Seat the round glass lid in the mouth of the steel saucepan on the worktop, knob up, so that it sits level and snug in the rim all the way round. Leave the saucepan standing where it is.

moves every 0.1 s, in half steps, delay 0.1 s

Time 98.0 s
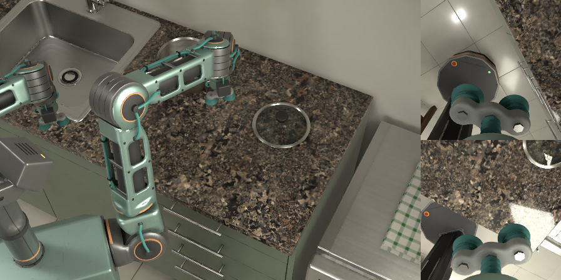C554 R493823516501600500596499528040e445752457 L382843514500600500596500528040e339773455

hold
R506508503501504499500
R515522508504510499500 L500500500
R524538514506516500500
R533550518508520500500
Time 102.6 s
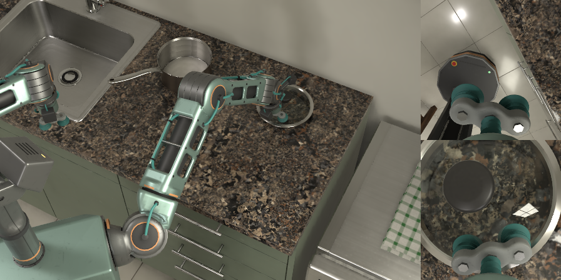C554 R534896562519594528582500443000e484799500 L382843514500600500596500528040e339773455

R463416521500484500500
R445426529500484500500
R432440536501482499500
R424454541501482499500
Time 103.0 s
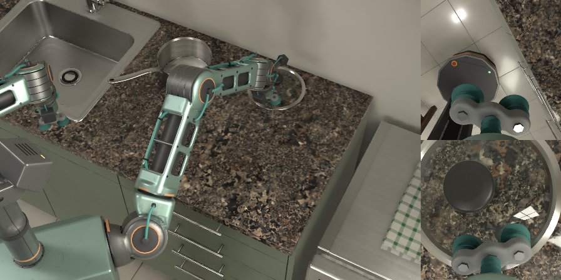C554 R526879566517594530587500451000e477789497 L382843514500600500596500528040e340773455

R418466544503482500500
R415476544501482501500
R415484544500482500500
R415490547501482499500
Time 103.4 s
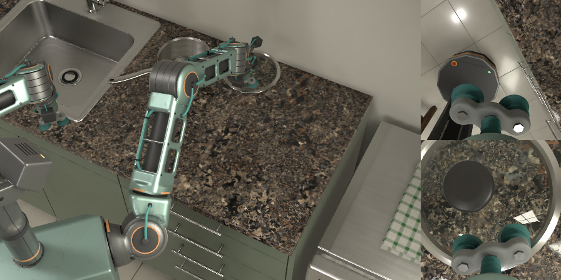C554 R508872575513594532593500463000e468786498 L382843514500600500596500528040e340773455

R412496547503482500500
R412498547503482500500
R414500545503482500500
R415504544503482500500
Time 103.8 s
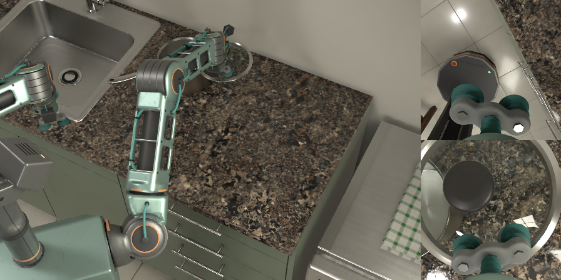C554 R489871585509594533597499476000e459788501 L382843514500600500596500528040e340773455

R417504543503482500500
R427506539503486500500
R437506532503488500500
R452502525503492500500
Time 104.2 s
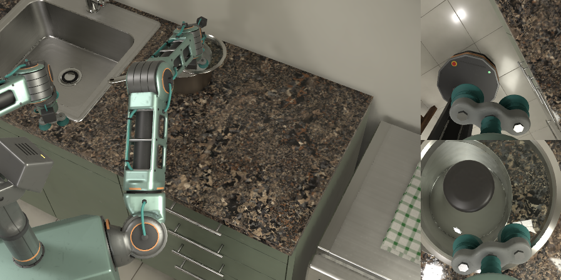C554 R471873594505594535599499489000e453793505 L382843514500600500596500528040e340773455

R467500517
R483500508
hold
hold
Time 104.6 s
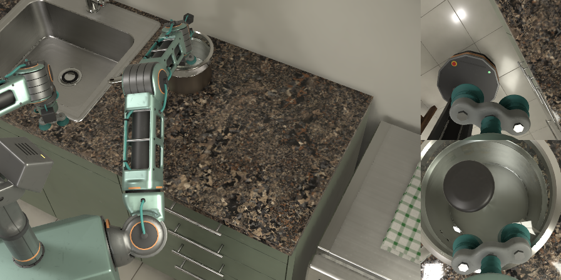C554 R463874598503594535600499492000e450796506 L382843514500600500596500528040e339773455

hold
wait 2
R499502499
R497506497
R496508496
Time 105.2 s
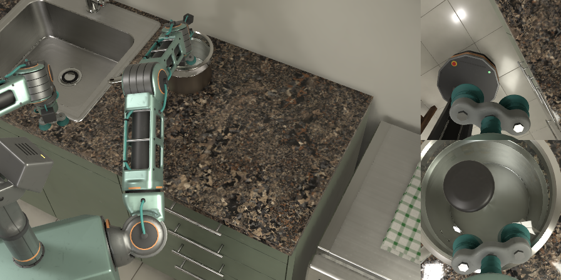C554 R463874598503593535600500492000e450796506 L382843514500600500596500528040e340773455

R496508496
R499508499501500501500
R500508500
R500508500
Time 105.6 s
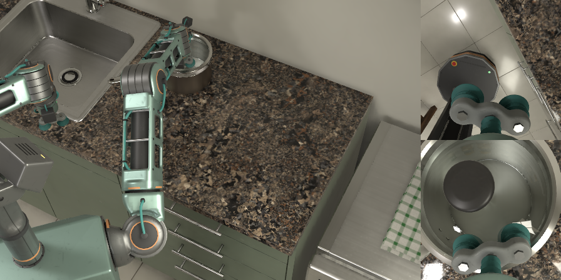C554 R462876597503594535600500492000e449797506 L382843514500600500596500528040e340773455

R500508500500500500500
R500508500
R500510500
R500510500
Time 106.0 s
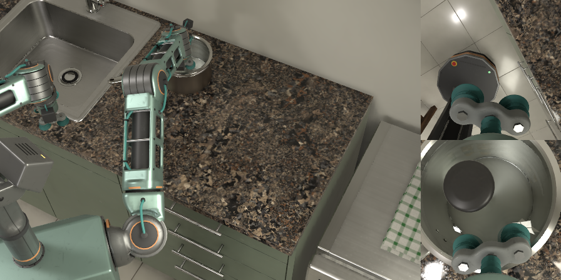C554 R462879597502594535600500492000e449798507 L382843514500600500596500528040e340773455

R500508500
R500508500
R501510499
R500498500
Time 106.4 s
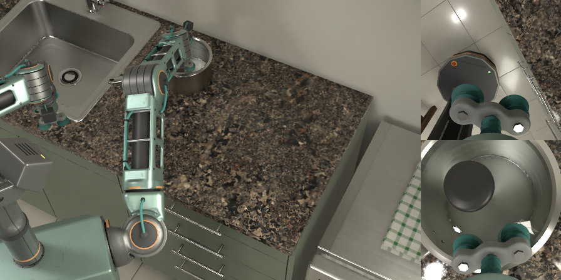C554 R462880597502594535600500492000e450799508 L382843514500600500596500528040e340773455

hold
hold
hold
hold
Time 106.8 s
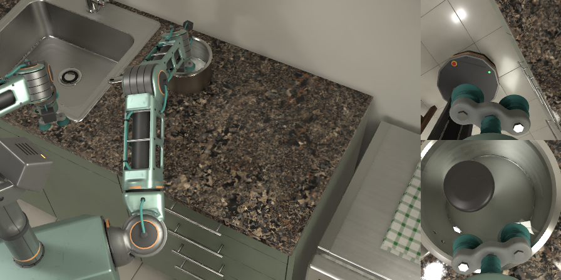C554 R462880597502594535600500492000e450799508 L382843514500600500596500528040e339773455

hold
R500500500500500500530
hold
hold
